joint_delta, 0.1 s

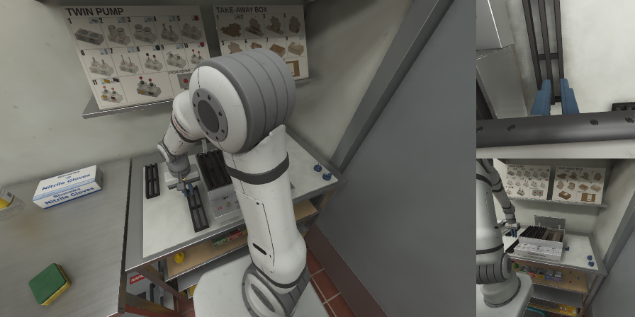R joints -25 13 123 0 44 22, 434 170 995, 0 -1 -100, -4 100 -1, 13. Torso joints 505. Base. Camera 1 121 1542, 68 -25 -68, -35 -94 0

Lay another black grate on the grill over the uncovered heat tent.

R487513511504475511500 B500500500
